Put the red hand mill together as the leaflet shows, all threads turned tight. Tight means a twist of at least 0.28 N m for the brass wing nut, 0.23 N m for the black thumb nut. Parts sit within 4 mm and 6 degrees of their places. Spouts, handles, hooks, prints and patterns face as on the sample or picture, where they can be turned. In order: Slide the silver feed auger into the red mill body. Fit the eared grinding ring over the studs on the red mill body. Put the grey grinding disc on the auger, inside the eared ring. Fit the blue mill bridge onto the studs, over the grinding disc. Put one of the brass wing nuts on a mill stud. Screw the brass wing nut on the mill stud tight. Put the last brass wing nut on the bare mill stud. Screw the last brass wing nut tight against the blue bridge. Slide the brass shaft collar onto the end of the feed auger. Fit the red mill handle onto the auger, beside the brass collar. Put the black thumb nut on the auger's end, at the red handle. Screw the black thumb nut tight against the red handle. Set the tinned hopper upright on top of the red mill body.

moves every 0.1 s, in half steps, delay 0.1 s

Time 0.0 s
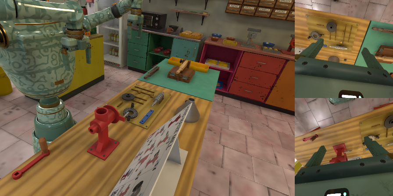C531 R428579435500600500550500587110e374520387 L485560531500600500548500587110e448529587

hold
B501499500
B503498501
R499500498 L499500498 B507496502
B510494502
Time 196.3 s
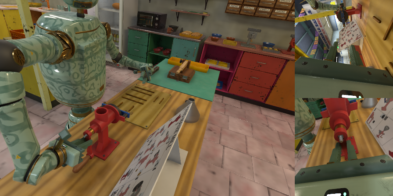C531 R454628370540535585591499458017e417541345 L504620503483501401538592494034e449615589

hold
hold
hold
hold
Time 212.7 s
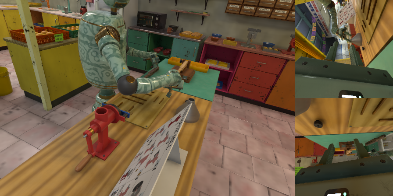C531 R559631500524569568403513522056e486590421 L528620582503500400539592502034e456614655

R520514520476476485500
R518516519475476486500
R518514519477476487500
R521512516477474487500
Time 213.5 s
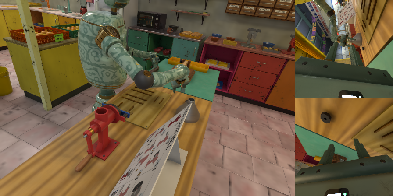C531 R569638508516587547409531472056e506586436 L528620582503500400539592502034e456614655

R522512511477472493500
R523512510477472493500
R522510509477472493500
R522510506477470496500
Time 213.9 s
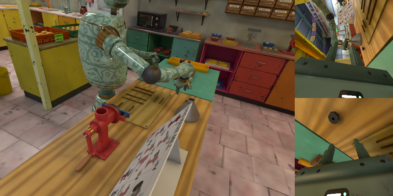C531 R574641510511593534419528448056e514583444 L528620582504500400539592502034e456614655

R523508501476470497500
R525506496476470497500
R525504490477472499500
R525502487479472500500
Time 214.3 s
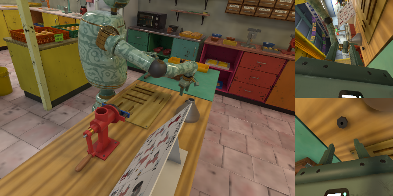C531 R580643509505598519434518427056e521577454 L528620582503500400539592502034e456614655

R524502484479470500500
R524502484477470501500
R522502487479474503500
R516500490485480502500
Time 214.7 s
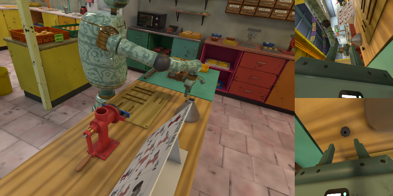C531 R585643506501600504452504413056e525573465 L528620582504500400539592502034e456614655

R511498494492488501500
R504500495
R500500497498498499500
hold
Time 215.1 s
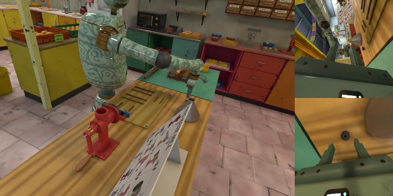C531 R587643505500600500457500410056e526572468 L528620582503500400539592502034e456614655

R500498500
R500500500
R500506500
R500516497500498500500
R500528494499496502500
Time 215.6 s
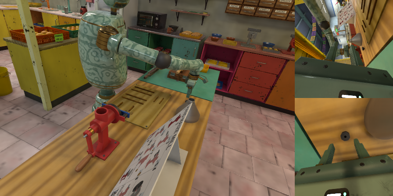C531 R587644505501600500457500410056e526573468 L528620582503500400539592502034e456614655

R501538493499496502500
R502540494500496500500
R500538494
R500530497
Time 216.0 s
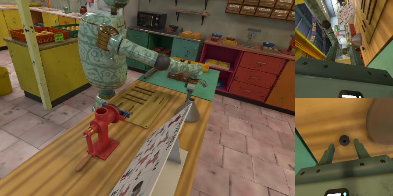C531 R587653503500600499460499408056e526578472 L528620582503500400539592502034e456614655

R500524500
R500518500
R500510500
R500504500
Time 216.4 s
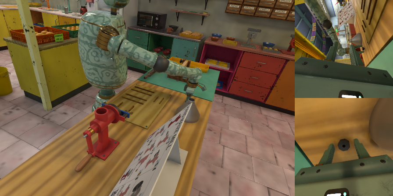C531 R587658503500600500460499408056e525580474 L528620582503500400539592502034e456614655

hold
R497500500
R497500500500498500460
R500500500500498500460
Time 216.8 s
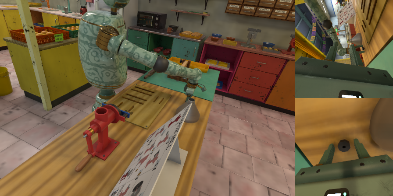C531 R587658503500600499460499408056e525580474 L528620582503500400539592502034e456614655

R500498500500500500460
hold
hold
hold
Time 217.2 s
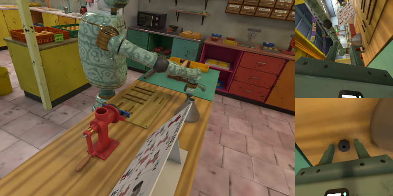C531 R587658503500600499461499408047e525580474 L528620582503500400539592502034e456614655

R500500500500500500468
hold
hold
hold
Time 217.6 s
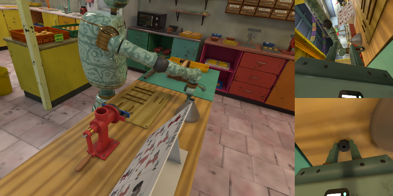C531 R587658503500600499461499408030e525580475 L528620582503500400539592502034e456614655

R497490500
R497480500
R498464499
R498448499
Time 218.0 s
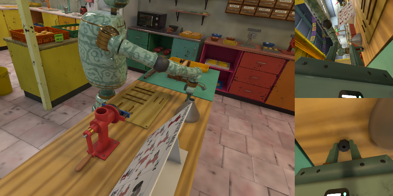C531 R587654503500600499461499408030e525578472 L528620582503500400539592502034e456614655

R489440504
R478434510
R461430517502500501500
R449426522
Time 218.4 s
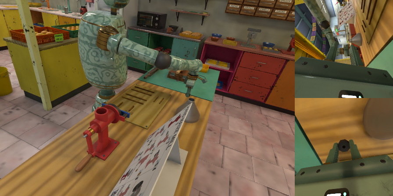C531 R583640505501600500461500408030e526570463 L528620582503500400539592502034e456614655

R444424525
R442424526
R444426525
R448432523
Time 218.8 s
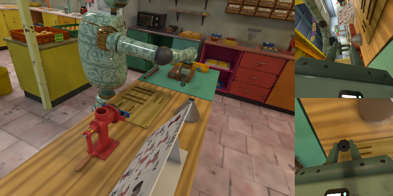C531 R571623511501600500461500408030e524561456 L528620582503500400539592502034e456614655

R460450518
R474468512
R486484507
hold
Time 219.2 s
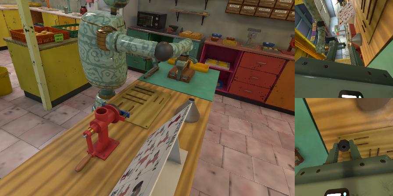C531 R565616514500600500460500408030e524557454 L528620582503500400539592502034e456614655

hold
hold
B499498499
B498493496
B495486491
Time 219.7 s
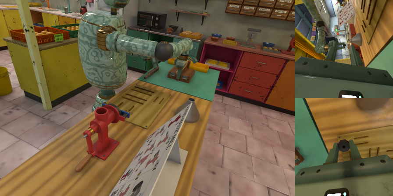C531 R564616513500600500460500408030e523557453 L528620581503500400539592502034e456614654

R500498494500500500500 B493479486
B490472482
B488467478
B486462475
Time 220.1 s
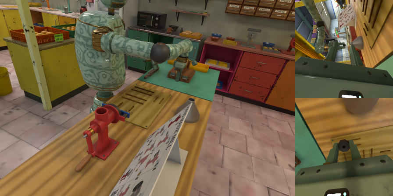C531 R560615497500600500456500410030e514557437 L526620566499500400539592500034e458614641

B484458472
B483454470
B482451468
B482450468
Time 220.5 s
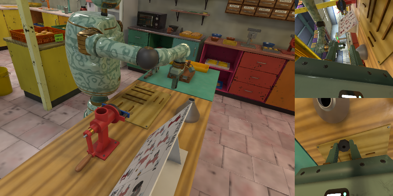C531 R548615467500600500448500414030e497557410 L521620539490500401539592496034e460614618

B482450468
B482452468
B483455470
B484457472
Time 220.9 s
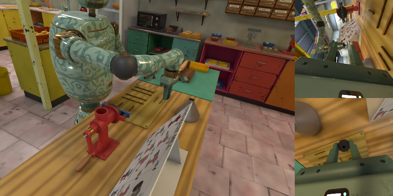C531 R534615438500600500441500419030e481557389 L513620512481501402538592493034e459614600

B486461475
B488467478
B490473482
B492479486
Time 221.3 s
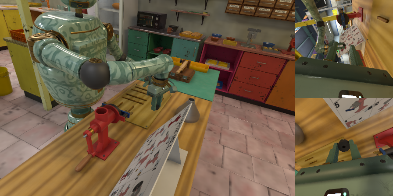C531 R518615411500600500434500425030e460557366 L503620487473501404537592490034e457614578

B495486491
B498493496
hold
hold
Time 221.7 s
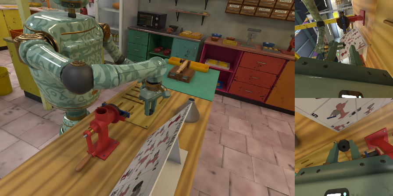C531 R513615404500600500433500426030e455557362 L500620480471501404537592489034e456614573

hold
hold
R498500499
hold
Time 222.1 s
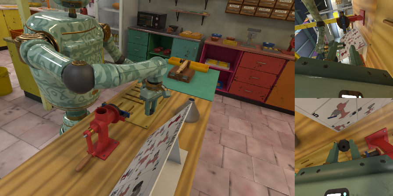C531 R513615404500600500433500426030e456557362 L500620481471501404537592489034e456614574

hold
hold
hold
E512501
E538504
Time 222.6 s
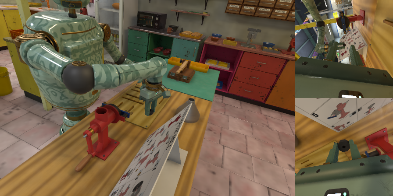C531 R513616404500600500433500426030e456557362 L500620481471500404537592489034e456614573

E571506
E597509
E608509
E598508
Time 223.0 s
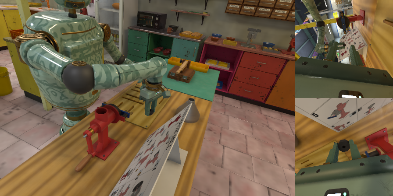C531 R513616404500600500433500426030e456557362 L500620481471500404537592489034e456614573

E569506
hold
hold
hold
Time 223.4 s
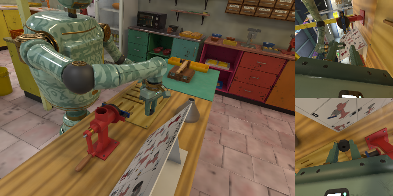C531 R513616404500600500433500426030e456557362 L500620481471500404537592489034e456614573

hold
hold
hold
L499500498500500500540
R500492500 L493500485501500502540
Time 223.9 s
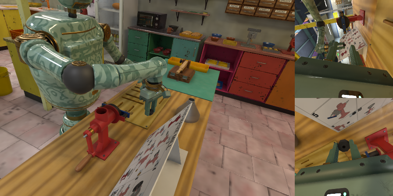C531 R513616404500600500433500426030e456557362 L500620481471500404537592489055e456614573

R498480501503500498500 L488500470502502506540
R494460499511498495500 L479500445502504511536
R488442493516496492500 L469498422504506514500
R478434484524494489500 L466498410506506517500
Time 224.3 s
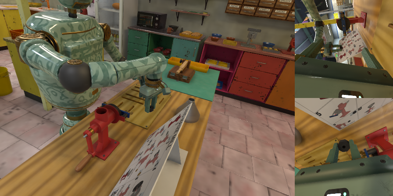C531 R512608404503600507434507425030e452554358 L496620469468500405530595490110e458618568

R461434473531494485500 L463500405506506517500
R446446461535494484500 L462500403506506517500
R438462452534492483500 L464500404508506516500
R432476446534492483500 L466502406508506516500
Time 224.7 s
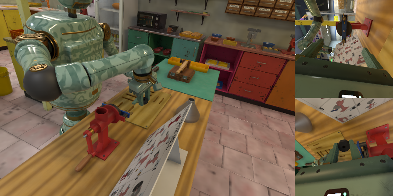C531 R502596396515594531440534427030e433557343 L488621448463500407516598494110e463623555

R428488444532494484500 L466502406506506517500
R428496444532494484500 L465500408506506517500
R428502444533494481500 L466500415508504516500
R428510444533494481500 L476500437508502512500
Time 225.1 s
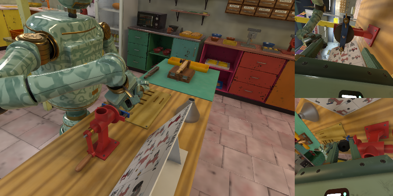C531 R486595384525581553450558436030e404562334 L481621428459500409503600498110e467625540

R428514444533494481500 L484500460504502507500
R431518444533494481500 L493500481
R433522443530496481500
R434526445530496481500
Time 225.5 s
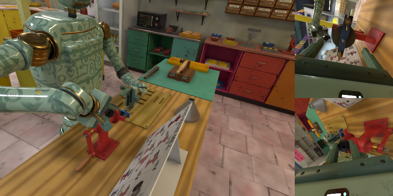C531 R471599371534561572463579451030e381558335 L479621422458500409500600500110e467626536

R433532448532496479500
R436538448531496478500
R439542449529496479500
R443548456529496479500
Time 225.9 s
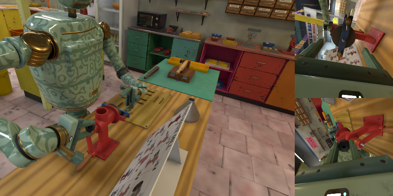C531 R456607360540536584478593471030e374556337 L479621423458500409500600500110e467626536

R449556461529496479500
R462554474529496479500
R476546492526496481500
R494528516519498485500
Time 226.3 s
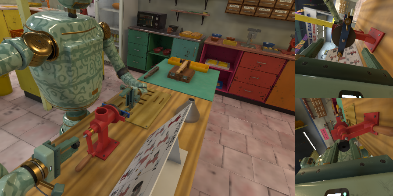C531 R447618353542511590493599491030e380564336 L479621422458500409500600500110e467626536

R506512532514498489500
R511500531512500492500
R509498521507500496500
R505498511
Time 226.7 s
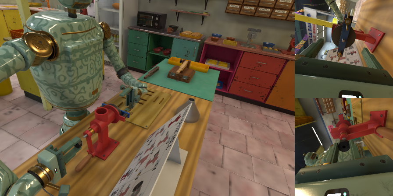C531 R449619359542500591500600500030e383568336 L479621423458500409500600500110e467626536

hold
hold
hold
L496500493
L492500484
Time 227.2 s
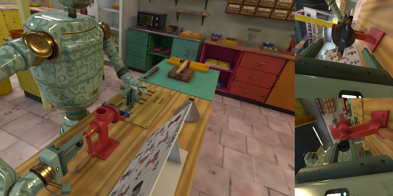C531 R449619359542500591500600500030e383568336 L479621422458500409500600500110e467626535

L487498473
L482498464
L478498459
L480498458
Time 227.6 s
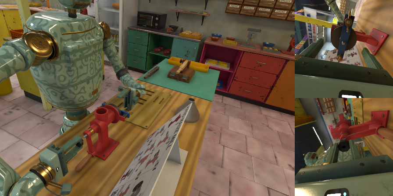C531 R449619359542500591500600500030e383568336 L476621416458500409500600500110e467626529

L482498464
L484498472
L489498479
L493498485
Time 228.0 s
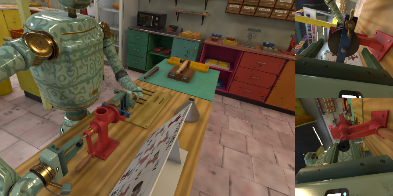C531 R449619359542500591500600500030e383568336 L472621408458500409500600500110e466627524

hold
L499500498
hold
L498500501500500500460
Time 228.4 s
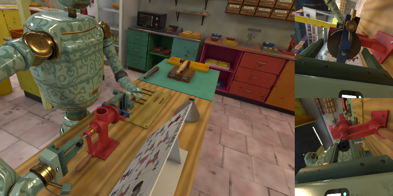C531 R449619359542500591500600500030e383568336 L471621407458500409501600500110e466627523

L498500501500500500460
L500500500500500500460
L500500500500500500490
L500500500500500500490
L500500500500500500490
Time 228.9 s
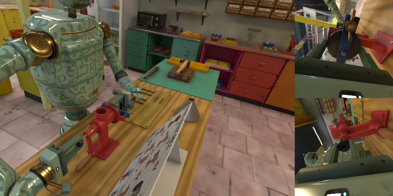C531 R449619359542500591500600500030e383568336 L471621407458500409500600500090e466627523

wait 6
R499500503
R502500506
R502498511
R503498512
R502500511499500498500
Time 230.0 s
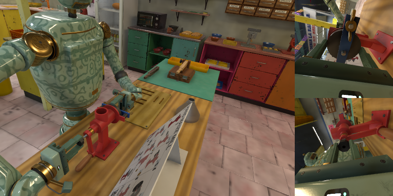C531 R450619361542500591500600500030e382568336 L471621407458500409500600500090e466627523

R504500509
R505498511
R505498511
R504498509
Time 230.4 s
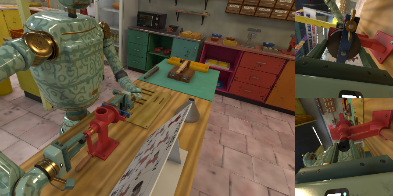C531 R451619363542501591501600499030e382568336 L471621407458500409500600500090e466627523

R505498511
R505498511
R503498512
R500498500
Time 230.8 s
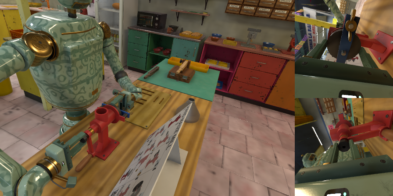C531 R451619364542500591501600499030e382568336 L471621406458500409500600500090e466627523

R500498500
hold
hold
hold
hold
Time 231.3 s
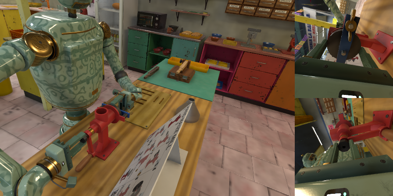C531 R451619364542500591501600499030e382568336 L471621406458500409500600500090e466627523

R499498503519500540500
R499498503537500581500
R499498503543500593500
R501498502544500595500
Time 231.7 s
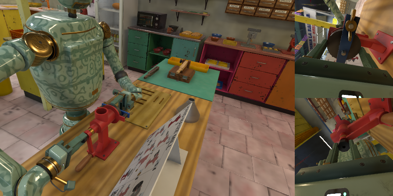C531 R451619364542501591455587520030e382568336 L471621406458500409500600500090e466627523

R501498502544500595500
R501498502544500595500
R501498502544500595500
R501498502546500594500
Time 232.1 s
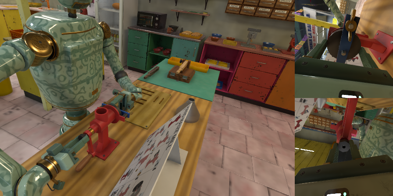C531 R451619364542501591412525541030e382567336 L471621406458500409500600500090e466627523

R501498502545500592500
R501498502545500592500
R501498502546500594500
R501498502546500594500
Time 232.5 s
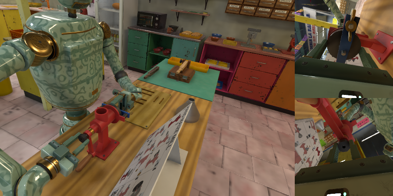C531 R451619365542501591418458539030e382567336 L471621406458500409500600500090e466627523

R501498502546500594500
R501498502546500594500
R503498501546500594500
R503498501546500594500
